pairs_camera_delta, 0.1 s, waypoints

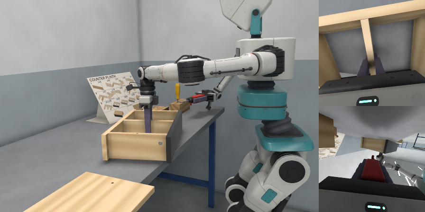R 191 -35 1551, -70 17 -69, 71 13 -69, 42. L -46 111 1166, 3 98 21, 17 -21 96, 18. Base. Camera 420, -3 -98 -21

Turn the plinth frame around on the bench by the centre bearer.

R: position x=+1 y=-1 z=+0 rotation rx=+0.3 ry=+0.1 rz=+0.2 grip=-10 | L: position x=+0 y=-7 z=-1 rotation rx=+0.2 ry=+7.8 rz=+1.7 grip=-17 | base forward=+0 left=+0 turn_left=+0.0
